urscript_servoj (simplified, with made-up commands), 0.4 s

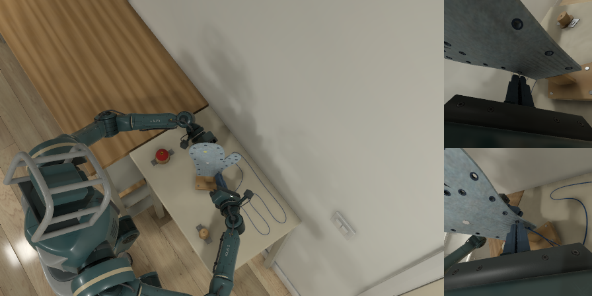R joints 71 38 -88 87 -30 28 -35, 532 4 121, 19 94 -29, 62 -34 -70, 2. L joints 43 30 -40 82 -72 56 -135, 555 48 122, 20 -93 -30, -36 21 -91, 3. Torso joints 403. Base. Camera 205 -553 1754, 22 36 -91, 89 -45 3
right: servoj([1.2307, 0.6681, -1.5414, 1.5256, -0.5265, 0.4909, -0.6024])
right: rq_move(251)
left: servoj([0.7516, 0.5308, -0.7008, 1.4322, -1.2648, 0.9757, -2.3527])
left: rq_move(247)
set_torso([0.403])
set_base([0.000, 0.000, 0.0000])

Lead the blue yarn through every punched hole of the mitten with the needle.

right: rq_move(221)
left: rq_move(255)
set_base([0.000, 0.000, 0.0001])
